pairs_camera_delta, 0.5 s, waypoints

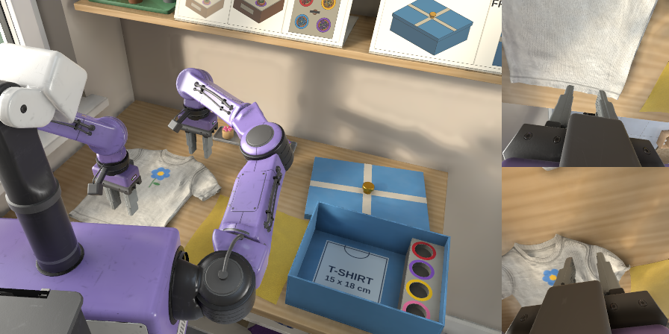R -142 -47 1257, -1 77 64, 92 26 -30, 38. L -305 93 1080, -1 76 64, 92 27 -30, 39. Base. Camera 841, 1 -77 -64

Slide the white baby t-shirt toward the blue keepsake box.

R: position x=-23 y=+28 z=+33 grip=+3 | L: position x=+28 y=+52 z=+11 grip=+1 | base forward=+0 left=+0 turn_left=+0.0
